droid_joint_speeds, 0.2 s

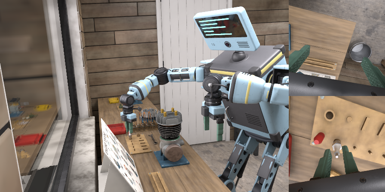R joints 116 60 -112 72 97 -68 1, 539 -505 69, -1 -1 -100, -17 98 -1, 24. L joints 120 43 -83 102 95 -98 40, 507 207 264, 0 -1 -100, 34 94 -1, 110. Torso joints 404. Base. Camera 1253 959 672, -49 -84 -23, -86 51 -6

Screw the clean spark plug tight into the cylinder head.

[0.00, -0.01, 0.00, -0.01, 0.00, 0.00, 0.00, 1.00, 0.00, 0.00, 0.00, -0.01, 0.00, 0.00, 0.00, 0.00, 0.000, 0.000, 0.000, 0.00]
